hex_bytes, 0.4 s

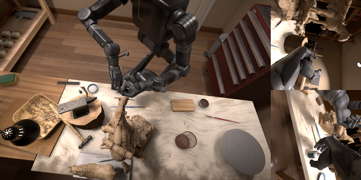R -86 741 435, -28 95 -17, 52 0 -85, 46, tips 15 17 124, 21 77 125, 4 78 125, -12 78 122, -28 80 109. L -31 547 324, -76 -63 15, 52 -44 73, 27, tips 15 -18 124, 15 -76 125, 6 -43 75, -10 -40 67, -22 -39 59. Camera 785, 5 88 47, 100 -6 0

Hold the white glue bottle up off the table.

7C782A83C80080080084D800800800800800800800800800800800800800800800800800800800800800B7D800800800800800800800800800800800800800800800
